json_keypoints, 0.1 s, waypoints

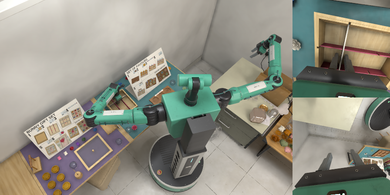R 475 -751 281, 28 37 -89, -79 61 0, 62. L 472 451 19, 0 0 -100, -91 -41 0, 20. Base. Camera -562 411 1630, 53 -11 -84, -24 -97 -2
{"right": {"points": [441.7, -794.7, 388.0, 507.5, -775.9, 281.3, 442.8, -725.8, 281.5]}, "left": {"points": [472.3, 450.9, 139.3, 454.2, 442.3, 19.3, 490.8, 458.9, 19.4]}, "base": [0.0, 0.0, 0.000]}

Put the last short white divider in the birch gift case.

{"right": {"points": [441.7, -794.0, 387.7, 507.5, -775.6, 280.9, 442.8, -725.5, 281.1]}, "left": {"points": [472.1, 451.8, 145.8, 454.1, 442.3, 25.9, 490.8, 458.8, 25.8]}, "base": [0.1, 0.0, 0.001]}
